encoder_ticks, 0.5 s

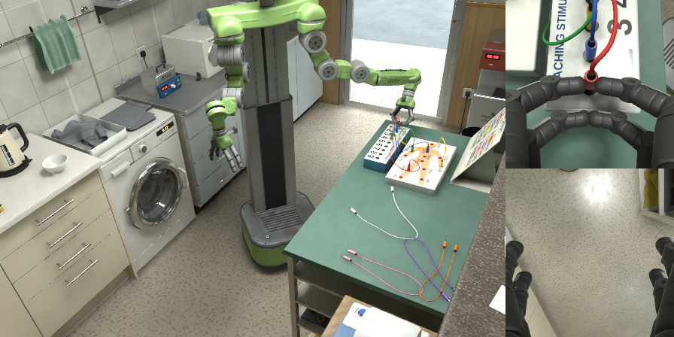R joints 26 -37 96 54 116 155 60, 397 -342 1007, -2 3 -100, 87 48 0, 126, tips 18 -74 147, 18 74 147, -18 74 147, -18 -74 147. L joints 83 23 40 18 75 -133 8, 239 615 874, 38 -43 -82, -75 -66 0, 6, tips 19 11 130, 18 -11 130, -18 -7 130, -18 6 130. Torso joints 773. Base. Camera 2030 -581 2111, -80 17 -57, 27 96 -9
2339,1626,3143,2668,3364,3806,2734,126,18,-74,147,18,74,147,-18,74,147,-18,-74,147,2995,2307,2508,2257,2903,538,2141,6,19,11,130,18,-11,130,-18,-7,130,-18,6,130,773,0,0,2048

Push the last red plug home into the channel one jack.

2339,1625,3143,2667,3364,3807,2734,126,18,-74,147,18,74,147,-18,74,147,-18,-74,147,2986,2280,2535,2280,2878,543,2151,0,18,9,129,19,-8,128,-18,-4,128,-18,3,128,773,0,0,2048
